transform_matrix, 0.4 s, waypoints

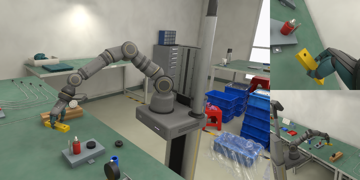R 624 -56 893, 10 -15 -98, 84 54 0, 16, tips 13 19 104, 13 58 105, 6 38 53. Base. Camera 744 762 1324, -52 -79 -32, -84 54 3
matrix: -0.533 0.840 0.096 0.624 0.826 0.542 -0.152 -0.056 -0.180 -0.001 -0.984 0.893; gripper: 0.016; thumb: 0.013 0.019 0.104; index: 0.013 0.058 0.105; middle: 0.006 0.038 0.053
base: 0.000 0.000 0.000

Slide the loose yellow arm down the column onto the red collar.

matrix: -0.874 0.460 0.156 0.596 0.454 0.888 -0.079 0.007 -0.175 0.002 -0.985 0.921; gripper: 0.001; thumb: 0.015 0.040 0.098; index: 0.016 0.038 0.099
